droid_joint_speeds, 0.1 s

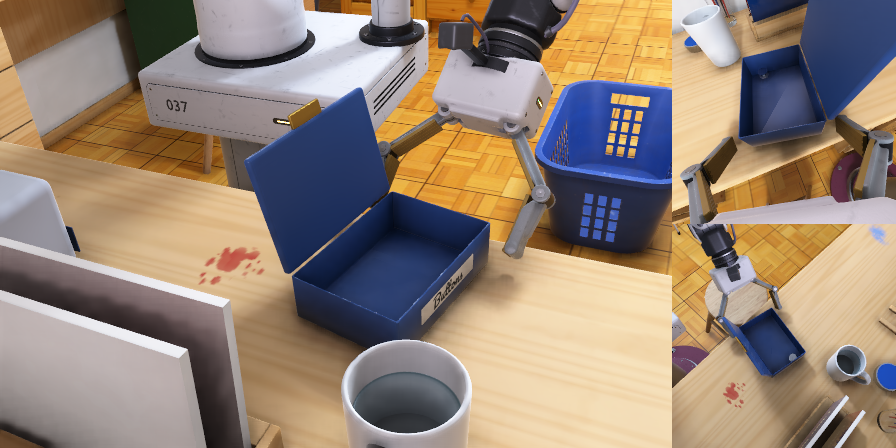R joints -82 40 127 -76 48 -16, 273 348 19, 71 -15 -69, -20 -98 0, 144. Camera 808 525 427, -72 -39 -57, -43 90 -8

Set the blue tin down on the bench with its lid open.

[0.00, 0.00, 0.00, 0.00, 0.00, 0.00, 0.28]
